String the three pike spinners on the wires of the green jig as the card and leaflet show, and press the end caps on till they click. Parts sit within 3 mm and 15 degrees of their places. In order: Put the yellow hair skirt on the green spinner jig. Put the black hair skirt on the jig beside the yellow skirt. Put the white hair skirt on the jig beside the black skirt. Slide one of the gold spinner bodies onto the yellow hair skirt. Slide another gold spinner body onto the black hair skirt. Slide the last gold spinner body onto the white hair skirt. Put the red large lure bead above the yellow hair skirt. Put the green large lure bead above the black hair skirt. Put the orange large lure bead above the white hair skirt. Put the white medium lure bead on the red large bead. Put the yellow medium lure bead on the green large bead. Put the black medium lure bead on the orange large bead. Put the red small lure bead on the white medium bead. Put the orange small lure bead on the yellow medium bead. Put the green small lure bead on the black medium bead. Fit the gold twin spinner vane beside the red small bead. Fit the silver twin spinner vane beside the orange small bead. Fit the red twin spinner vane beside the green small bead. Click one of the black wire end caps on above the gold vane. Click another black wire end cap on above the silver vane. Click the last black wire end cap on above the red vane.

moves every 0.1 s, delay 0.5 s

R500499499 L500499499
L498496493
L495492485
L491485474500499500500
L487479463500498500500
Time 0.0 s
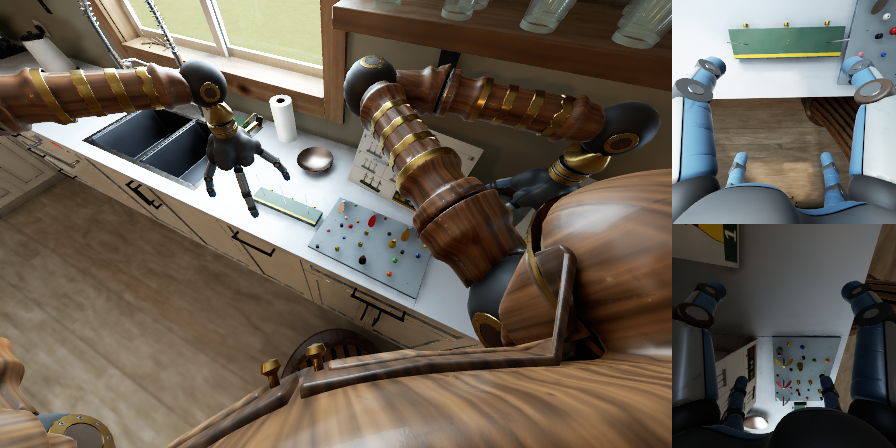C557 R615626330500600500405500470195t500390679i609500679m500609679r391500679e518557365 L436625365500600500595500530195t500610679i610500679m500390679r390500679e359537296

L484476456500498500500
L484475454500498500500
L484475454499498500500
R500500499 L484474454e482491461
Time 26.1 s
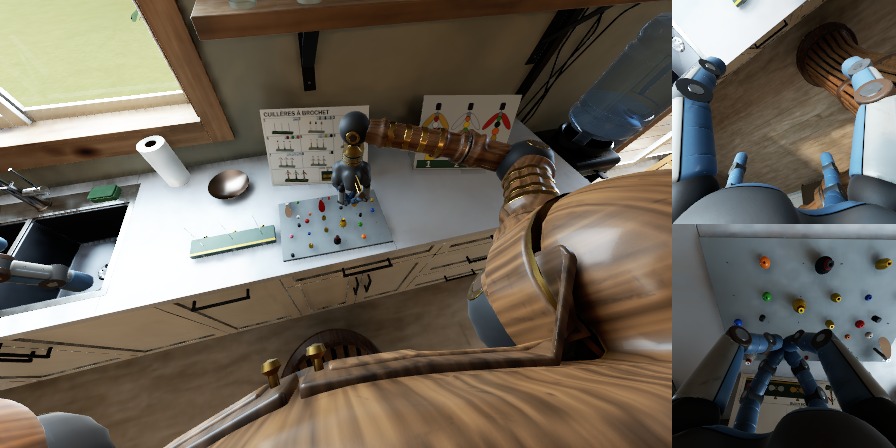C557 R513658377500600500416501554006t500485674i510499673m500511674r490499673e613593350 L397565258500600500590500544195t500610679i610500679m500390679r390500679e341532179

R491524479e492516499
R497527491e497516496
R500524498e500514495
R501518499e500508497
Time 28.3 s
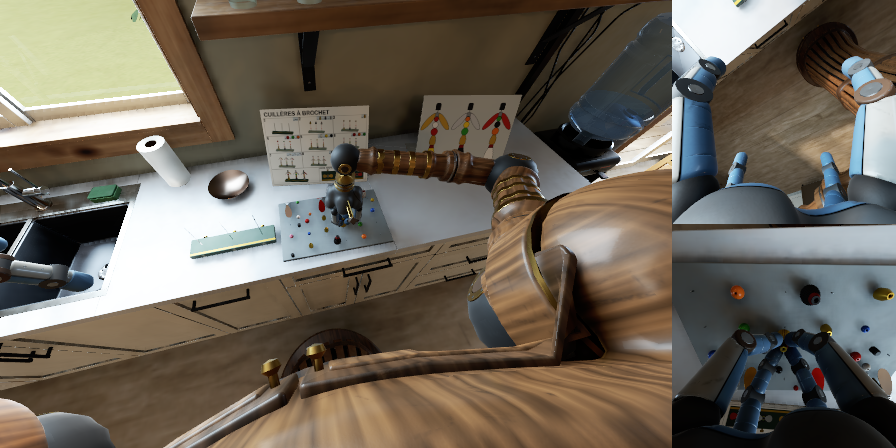C557 R507673366500600500416501554012t500483679i515500680m500515679r484499679e610601349 L397565258500600500590500544195t500610679i610500679m500390679r390500679e341532179

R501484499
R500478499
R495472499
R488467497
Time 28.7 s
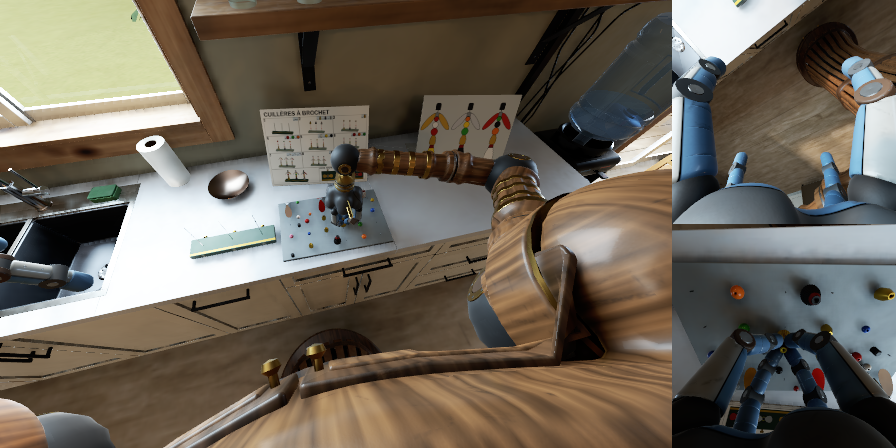C557 R507673366500600500416501554009t500485678i514500678m500514678r485499679e610601349 L397565258500600500590500544195t500610679i610500679m500390679r390500679e341532179

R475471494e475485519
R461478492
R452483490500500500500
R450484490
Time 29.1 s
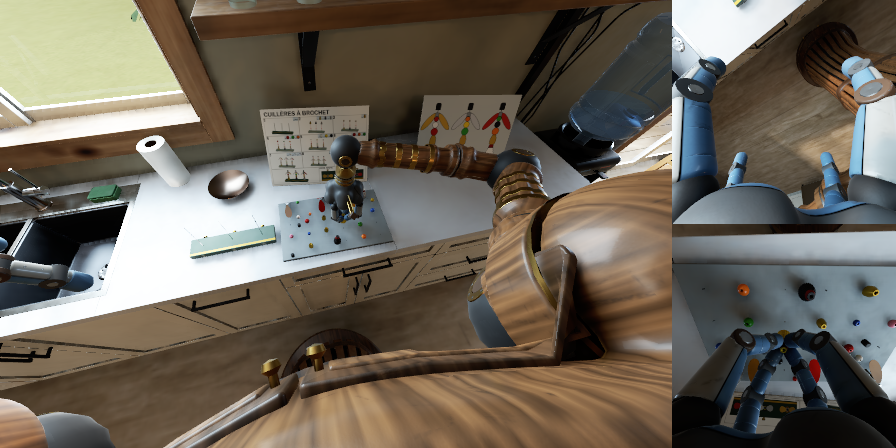C557 R506663366500600500416500554010t500485678i514500679m500514678r485499679e609597351 L397565258500600500590500544195t500610679i610500679m500390679r390500679e341532179

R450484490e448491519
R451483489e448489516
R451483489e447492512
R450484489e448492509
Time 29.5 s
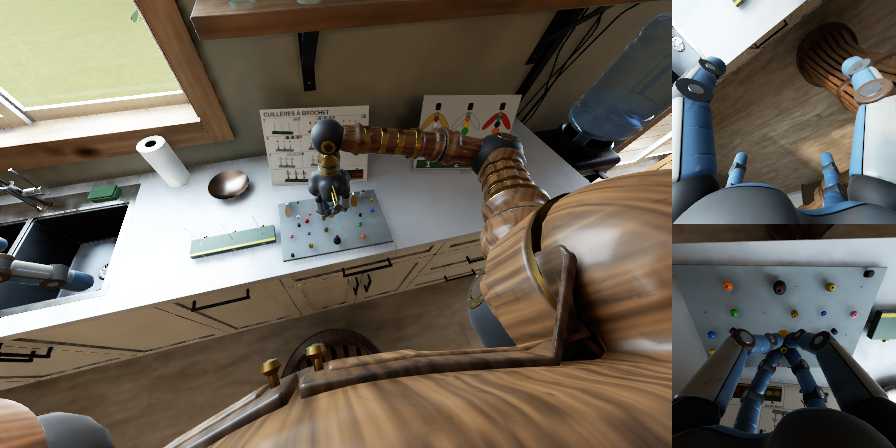C557 R490653363501600500416501554009t500485678i514500679m500514678r485499679e593593360 L397565258500600500590500544195t500610679i610500679m500390679r390500679e341532179

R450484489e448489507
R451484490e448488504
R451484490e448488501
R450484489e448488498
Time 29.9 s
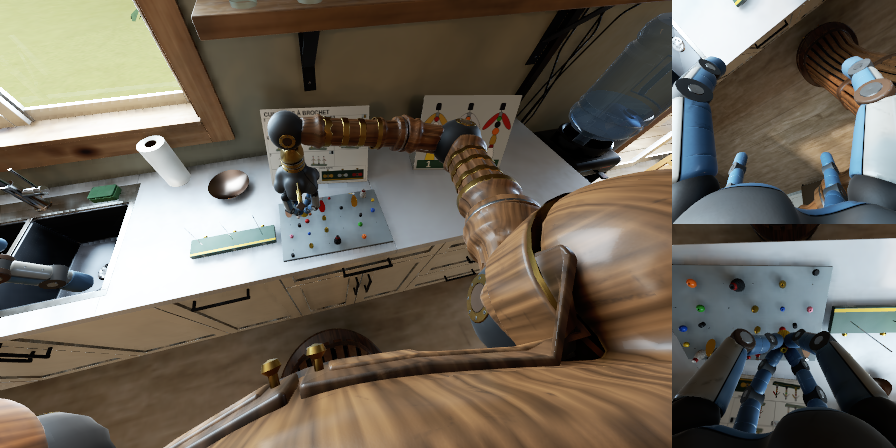C557 R468646359501600500416501554009t500485678i514500679m500514678r485499679e570589367 L397565258500600500590500544195t500610679i610500679m500390679r390500679e341532179

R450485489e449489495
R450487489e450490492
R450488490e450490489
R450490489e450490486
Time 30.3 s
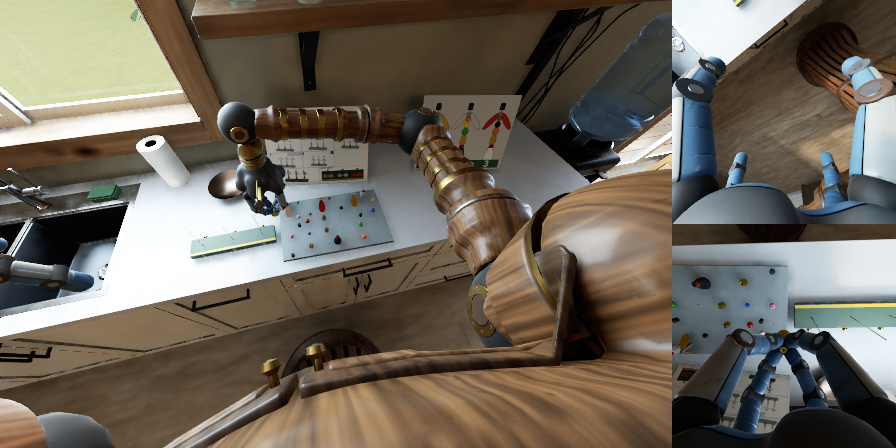C557 R445639354501600499416501554009t500485678i514500679m500514678r485499679e546583369 L398565258500600500590500544195t500610679i610500679m500390679r390500679e341532179

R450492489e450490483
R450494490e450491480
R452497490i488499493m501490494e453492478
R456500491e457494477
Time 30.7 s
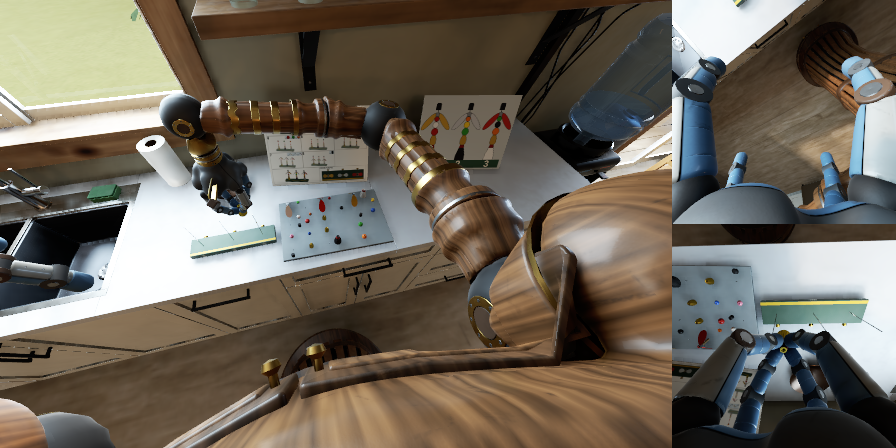C557 R422633350501600499416501554009t500485678i514500679m500514678r485499679e523578366 L398565258500600500590500544195t500610679i610500679m500390679r390500679e342532179

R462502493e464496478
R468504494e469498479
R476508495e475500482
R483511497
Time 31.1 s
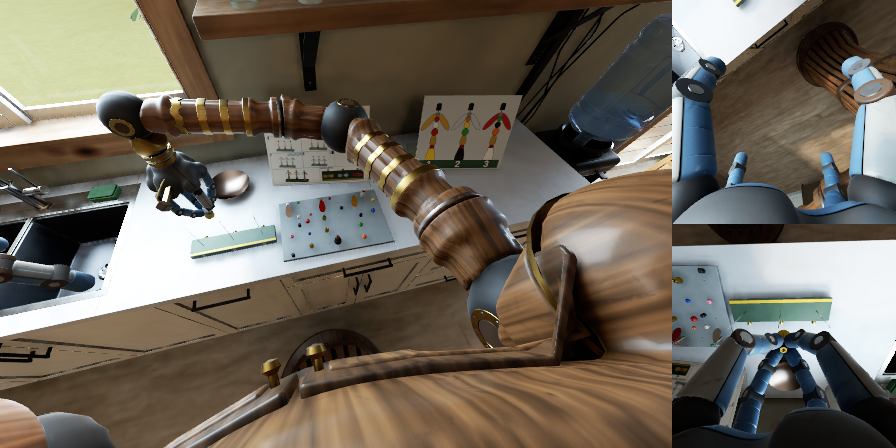C557 R399631345502600499416502554009t500485678i514500679m500514678r485499679e501573357 L398565258500600500590500544195t500610679i610500679m500390679r390500679e342532179

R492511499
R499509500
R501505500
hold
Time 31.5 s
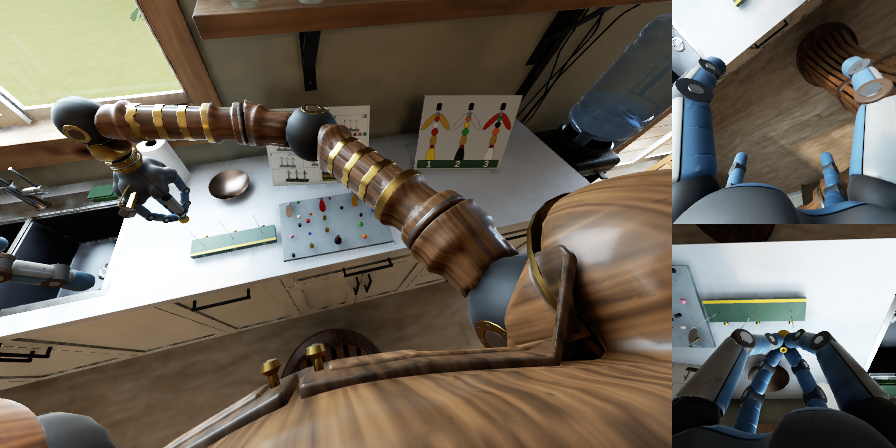C557 R384633342501600499416502554009t500485678i514500679m500514678r485499679e487572348 L398565258500600500590500544195t500610679i610500679m500390679r390500679e342531180

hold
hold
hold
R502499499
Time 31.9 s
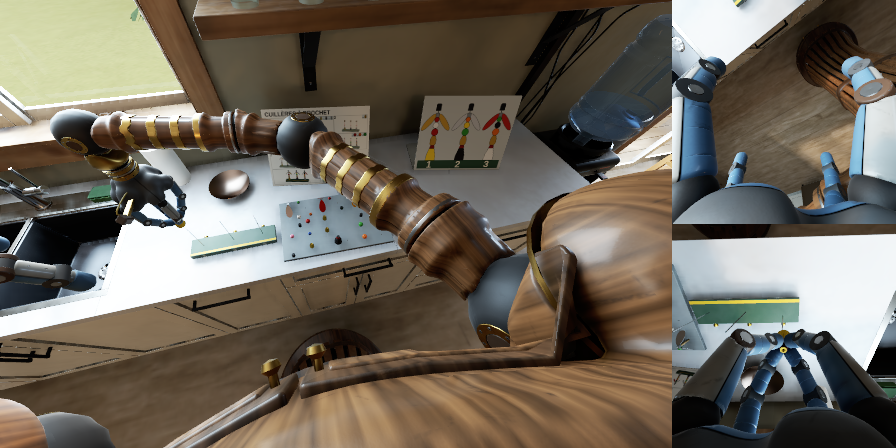C557 R381637342501600500416501554009t500485678i514500679m500514678r485499679e485574346 L398565258500600500590500544195t500610679i610500679m500390679r390500679e342531180

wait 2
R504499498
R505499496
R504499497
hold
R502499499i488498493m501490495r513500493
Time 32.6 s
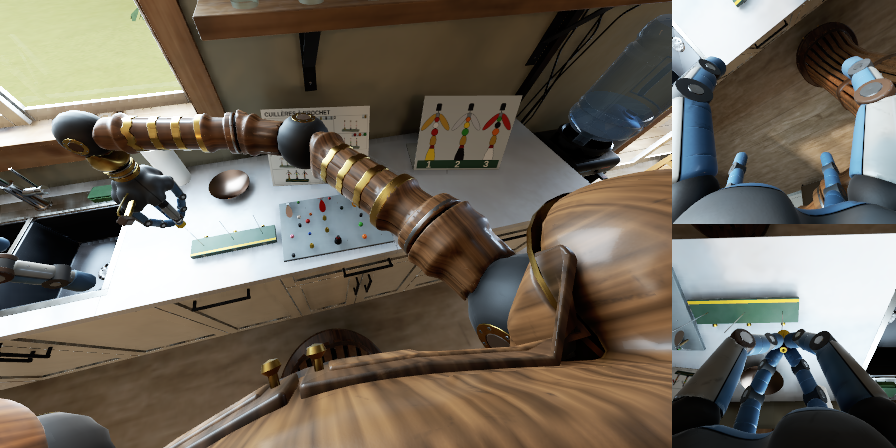C557 R381637342500600500416500554009t500485678i514500679m500514678r485499679e485574346 L398565258500600500590500544195t500610679i610500679m500390679r390500679e342532180

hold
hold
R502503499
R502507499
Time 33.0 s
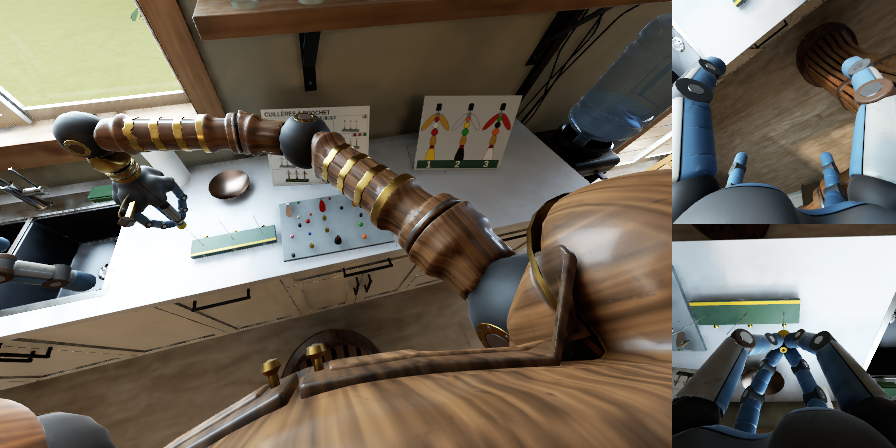C557 R382637341500600500416500554009t500485678i514500679m500514678r485499679e486574347 L398565258500600500590500544195t500610679i610500679m500390679r390500679e342532180

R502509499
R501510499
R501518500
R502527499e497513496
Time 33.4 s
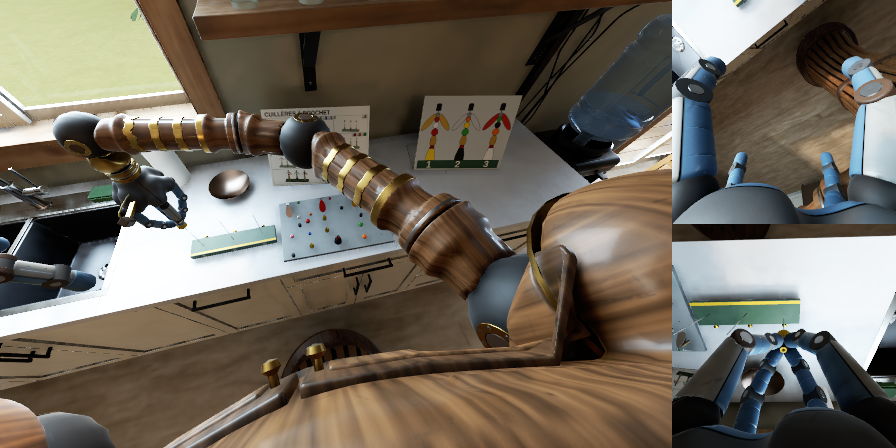C557 R382638341500600500416500554009t500485678i514499679m500514678r485499679e486575347 L398565258500600500590500544195t500610679i610500679m500390679r390500679e342532180

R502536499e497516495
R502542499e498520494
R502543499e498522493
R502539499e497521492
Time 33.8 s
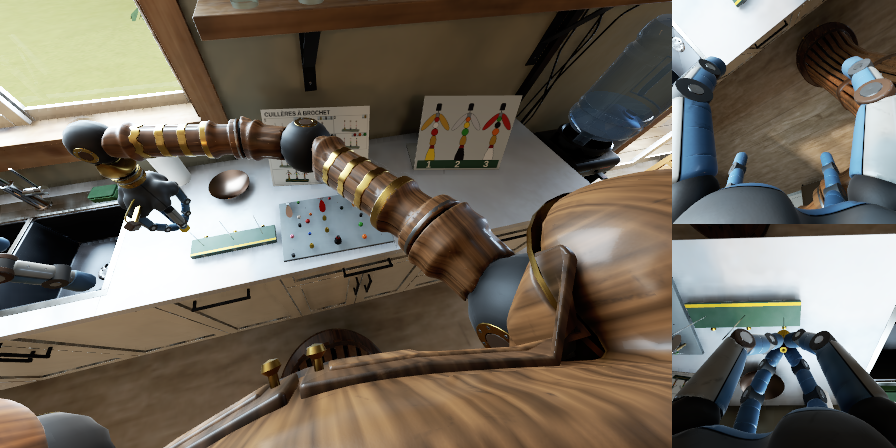C557 R382644341500600500416501554009t500485678i514499679m500514678r485499679e486578346 L398565258500600500590500544195t500610679i610500679m500390679r390500679e342532180

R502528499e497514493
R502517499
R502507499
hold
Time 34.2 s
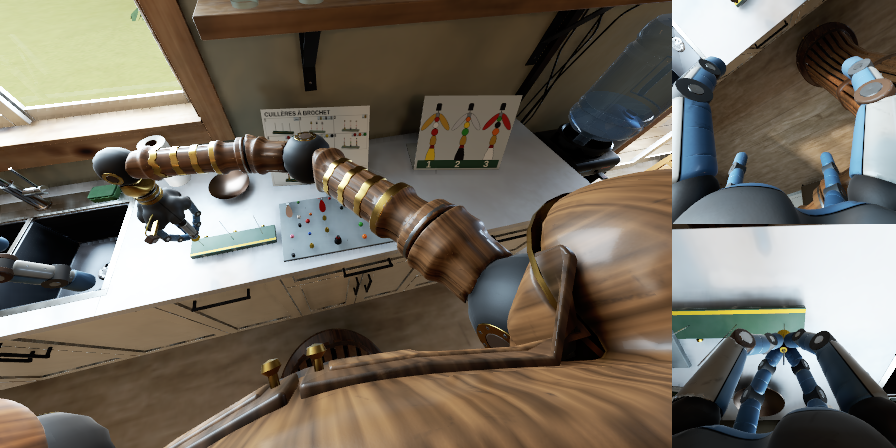C557 R382662341501600500416501554009t500485678i514499679m500514678r485499679e486586345 L398565258500600500590500544195t500610679i610500679m500390679r390500679e342531180

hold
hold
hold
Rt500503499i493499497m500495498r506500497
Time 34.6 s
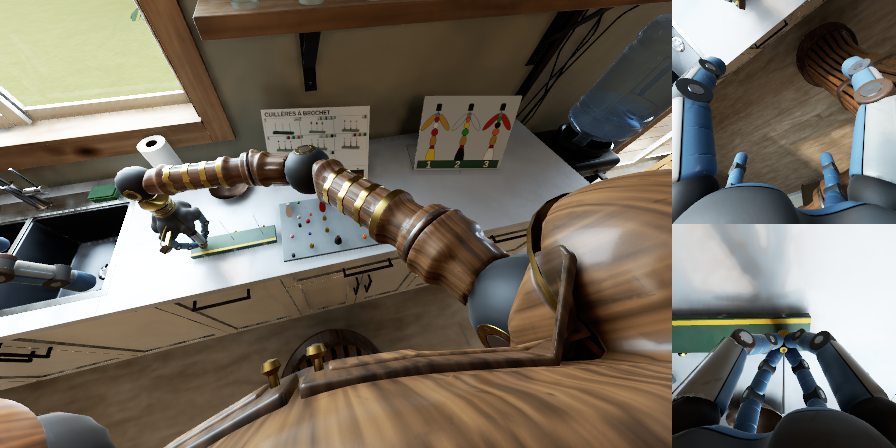C557 R382671341501600500416501554009t500485678i514499679m500514679r485500679e486591343 L398565258500600500590500544195t500610679i610500679m500390679r390500679e342532180

Rt500501500i499500500m500499500r501500500
Rt500499500i501500500m500501500r499500500
Rt500498499i502500499m500502499r498500499
Rt500498499i502500499m500502499r498500499
Rt500497500i503500500m500503500r497500500
R501499499i503500500m500503500r497500500
Ri504500500m500504500r497500500
Rt500498500
Rr498500500
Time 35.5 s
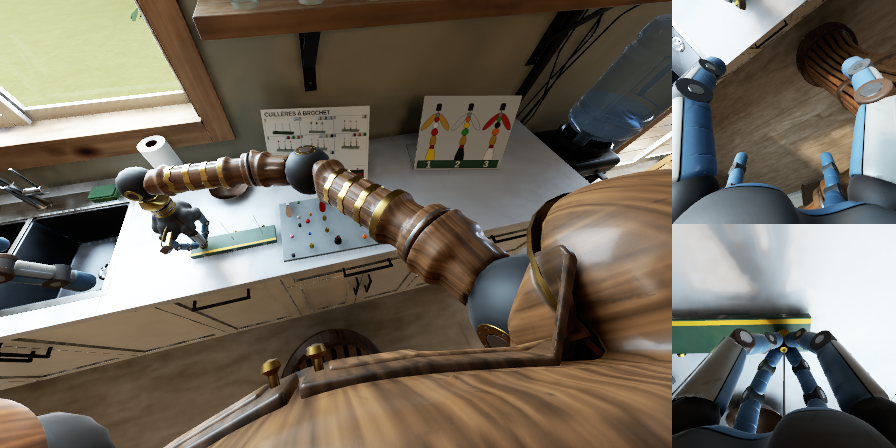C557 R382671341500600500416500554013t500483678i516500679m500516679r483500679e487591343 L398565258500600500590500544195t500610679i610500679m500390679r390500679e342532180

R501493500
R502483500
R502471499t500500501
R502460498
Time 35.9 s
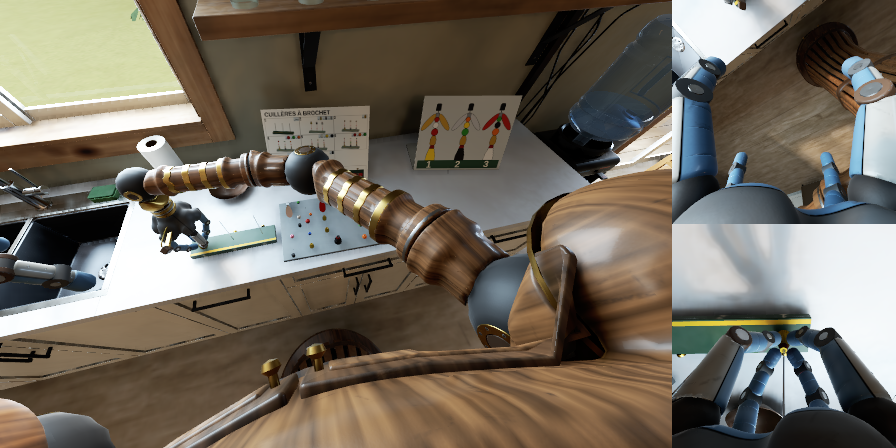C557 R382671341500600500416500554020t500480678i520500679m500520678r480500678e486591343 L398565258500600500590500544195t500610679i610500679m500390679r390500679e342532180

R502454499e496476504
R502455499e496475503
R508462500e502482505
R517471500e511488510
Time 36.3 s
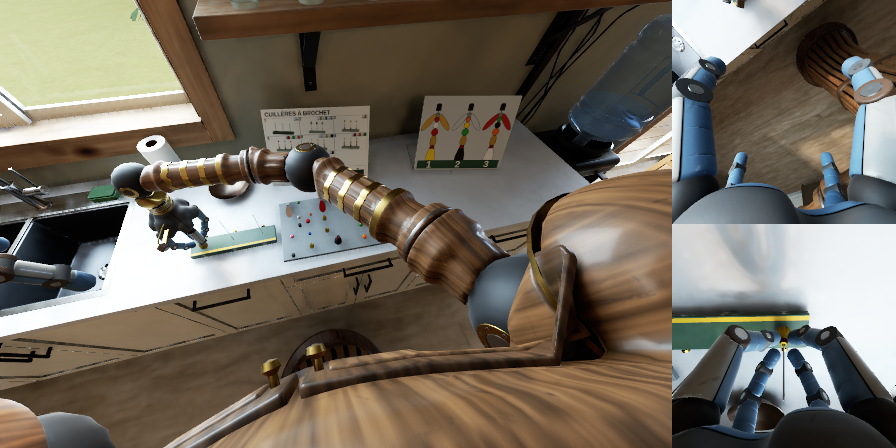C557 R382664341500600500416500554022t500479678i521500679m500521679r479500678e487588344 L398565258500600500590500544195t500610679i610500679m500390679r390500679e342532180

R530482502
R543492502
R552499502e541509523
R555501502e544508522
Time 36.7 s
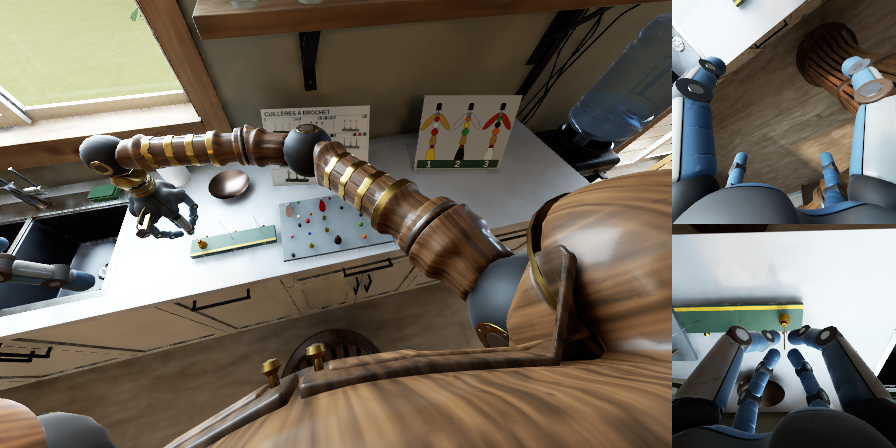C557 R383646341500600500416500554022t500479679i521500679m500521679r479500678e488579348 L398565258500600500590500544195t500610679i610500679m500390679r390500679e342532180

R555502502e545509519
R555503502e545510516
R555504502e545510513
R555506502e547510511
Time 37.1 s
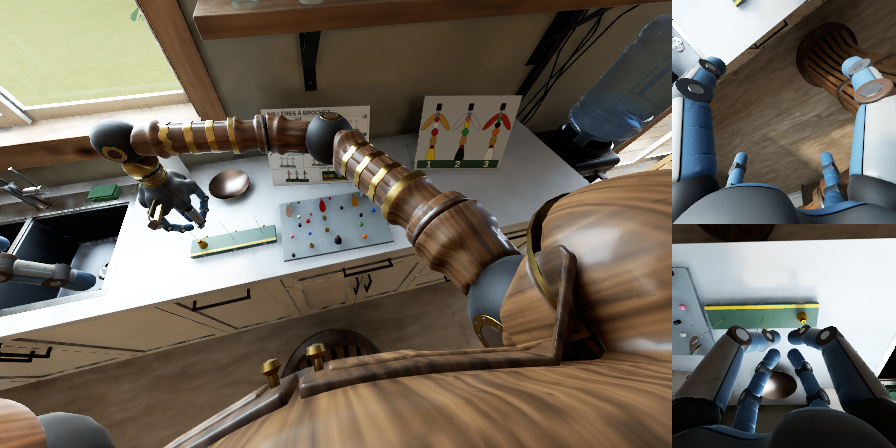C557 R400641342499600501416499554022t500479679i521500679m500521679r479500678e504580358 L398565258500600500590500544195t500610679i610500679m500390679r390500679e342532180

R555506502e549509509
R556506502e549510506
R556507502e549510503
R555508502e549510500
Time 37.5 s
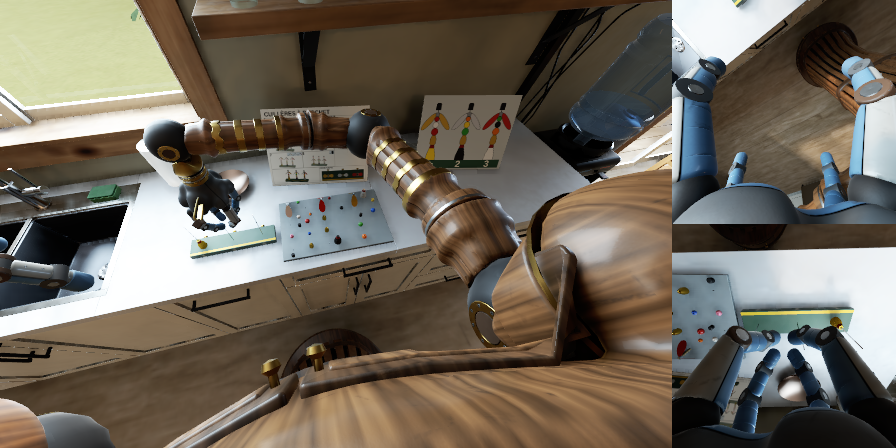C557 R424642344499600501416499554022t500479679i521500679m500521679r479500678e526584366 L398565258500600500590500544195t500610679i610500679m500390679r390500679e342532179

R554508502e551508498
R555508502e552508495
R555508502e552508492
R554508502e553505490
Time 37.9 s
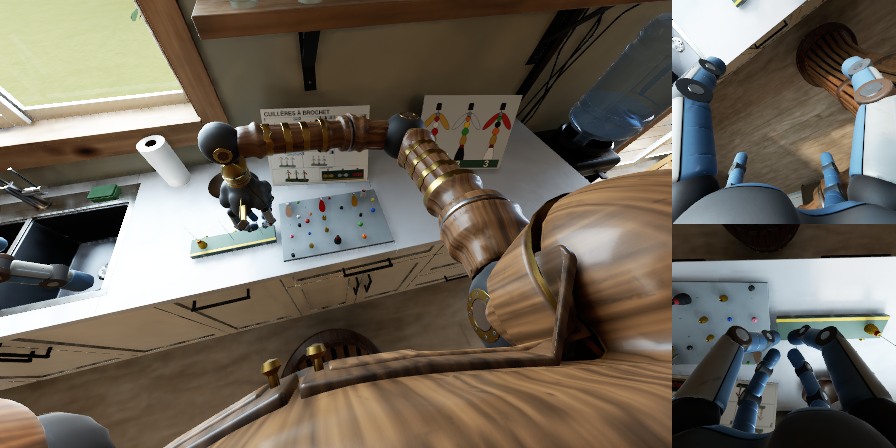C557 R448645345499600500416499554022t500479679i521500679m500521679r479500678e549588368 L398565258500600500590500544195t500610679i610500679m500390679r390500679e341532179

R552508502500499499500
R548507502
R542508502
R536508501499500499500
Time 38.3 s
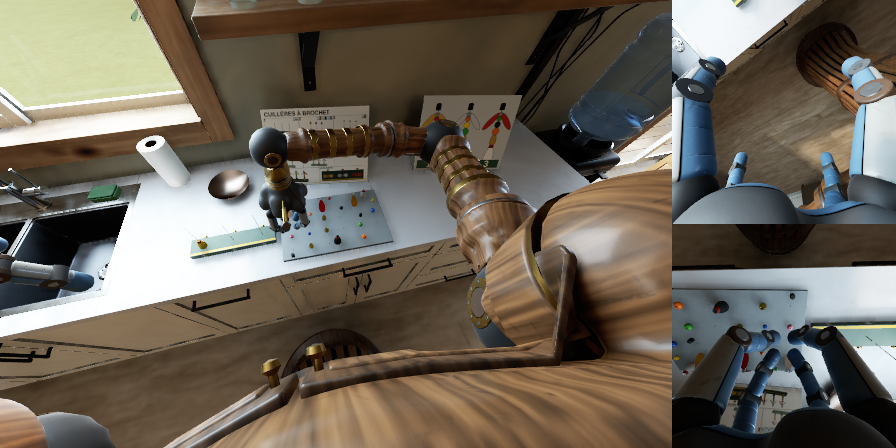C557 R471648346499600500416499554022t500479679i521500679m500521679r479500678e573592366 L398565258500600500590500544195t500610679i610500679m500390679r390500679e341532179

R529509500e528501487
R522510501
R515510501
R508508500
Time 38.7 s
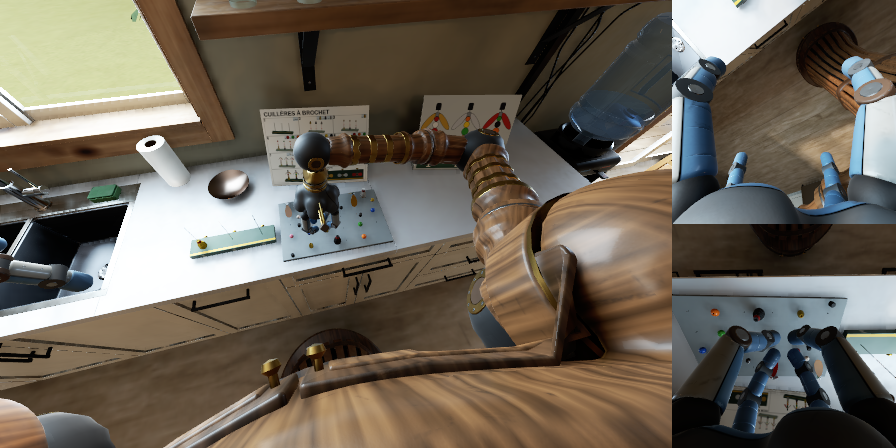C557 R491652347499600501416499554022t500479679i521500679m500521679r479500678e594594360 L397565258500600500590500544195t500610679i610500679m500390679r390500679e341532179

R503506499
hold
hold
hold
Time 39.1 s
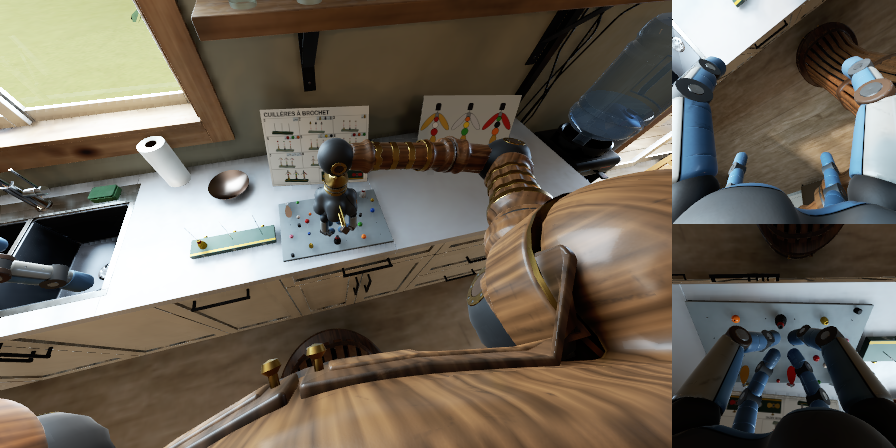C557 R502657348500600500416500554022t500479679i521500679m500521679r479500678e605595354 L397565258500600500590500544195t500610679i610500679m500390679r390500679e341532179

R501510499
R501521499
R501527499
R501527499
R501523499
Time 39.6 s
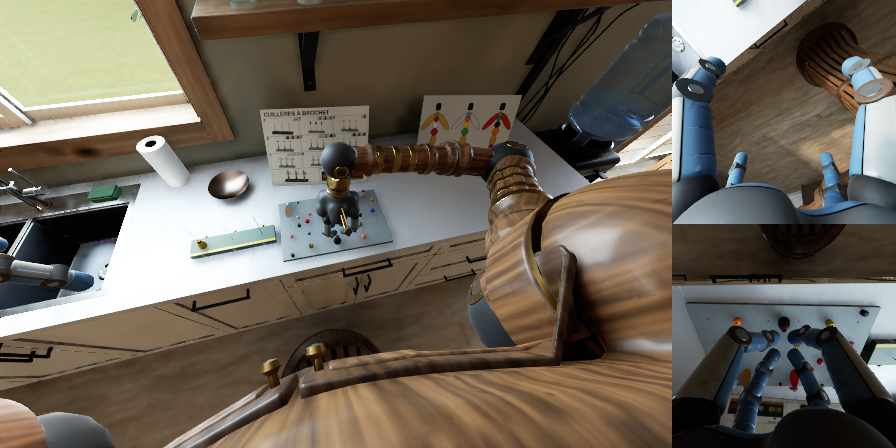C557 R502658348500600500416500554022t500479679i521500679m500521679r479500678e606596354 L397565258500600500590500544195t500610679i610500679m500390679r390500679e341532179

R501516499e500505498
R501508499
hold
hold
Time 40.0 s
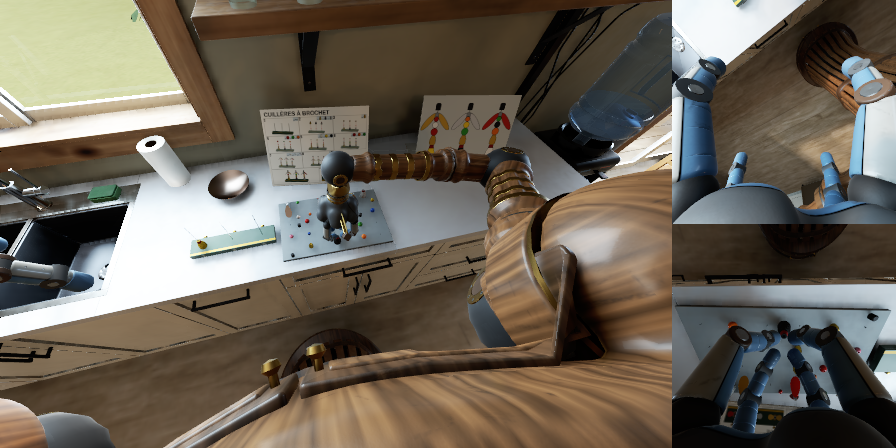C557 R502668348500600500416500554022t500479679i521500679m500521679r479500678e606602351 L397565258500600500590500544195t500610679i610500679m500390679r390500679e341532179

hold
hold
Rt500505500i495500500m500496500r504500500
hold
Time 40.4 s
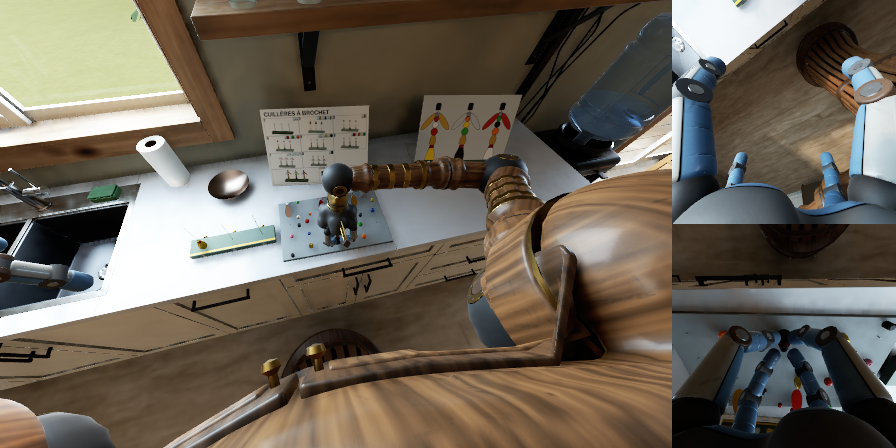C557 R502673348500600500416500554022t500479679i521500679m500521679r479500678e606603351 L397565258500600500590500544195t500610679i610500679m500390679r390500679e341532179

Rt500506500i495500500m500496500r504500500
Rt500506500i495500500m500495500r505500500
Rt500505500i495500500m500495500
Rt500501499i497500500m499500500r505500500
Rt500503498i497500498m500497498r502500499
Rt500506496i493500495m500492495r506500496
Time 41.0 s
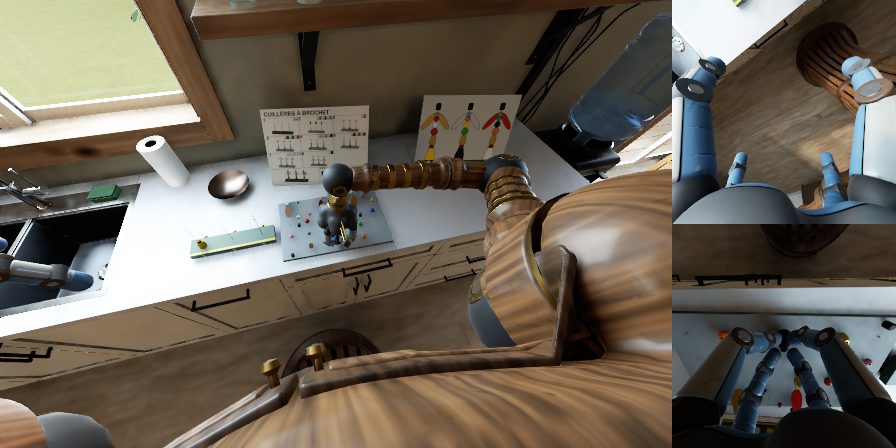C557 R502673348500600500416500554015t500484679i518500679m500518679r482500679e606603351 L397565258500600500590500544195t500610679i610500679m500390679r390500679e341532179

Rt500509495i489500493m500487493r510500493
Rt500510495i487500493m500486493r512500493
R501497499
R501492499r511500494
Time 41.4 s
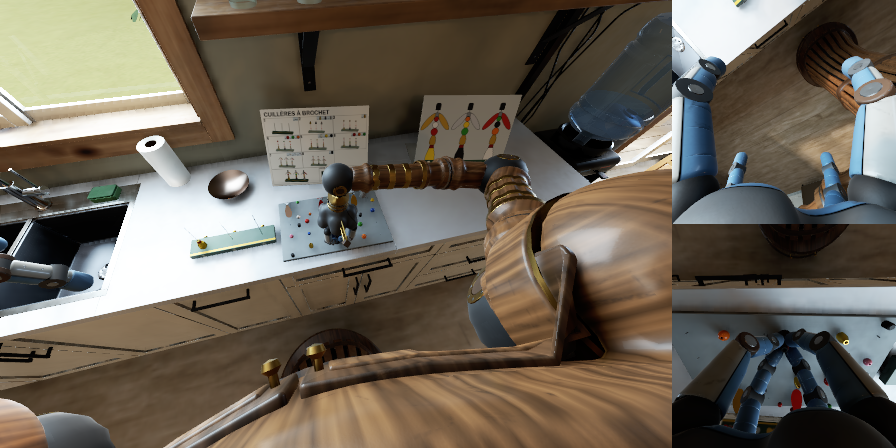C557 R502673348500600500416500554011t500486679i515500680m500517679r485500679e606603351 L397565258500600500590500544195t500610679i610500679m500390679r390500679e341532179

R501486499
R501481499
R498476499
R493469499
R483469500
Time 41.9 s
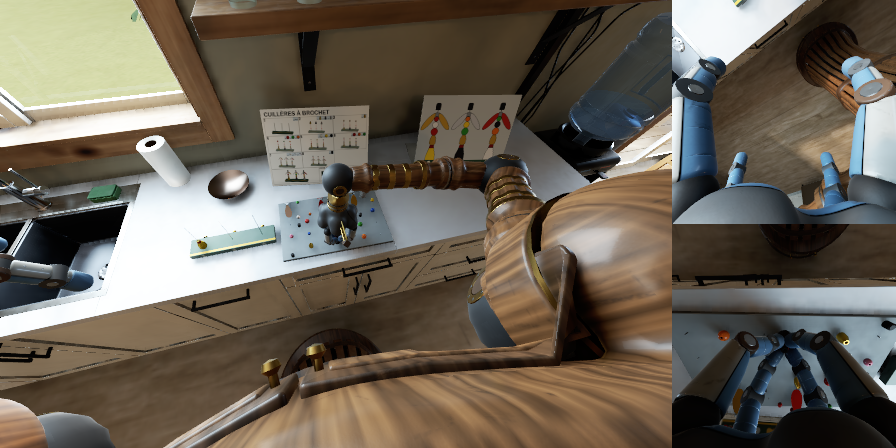C557 R502673347500600500416500554009t500487679i514500679m500516679r485500678e606603351 L397565258500600500590500544195t500610679i610500679m500390679r390500679e341532179

R470475500e465486521
R459481499
R454482499
R452483499
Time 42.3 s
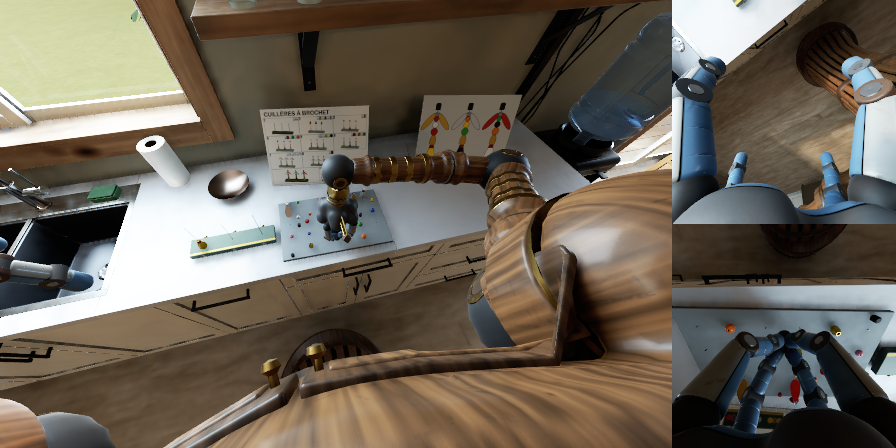C557 R501663347500600500416500554009t500487679i514500679m500516679r485500678e604598354 L397565258500600500590500544195t500610679i610500679m500390679r390500679e341532179

R453483499e448491514
R453483499e450484513
R454483499e452468513
R453484499e454468510
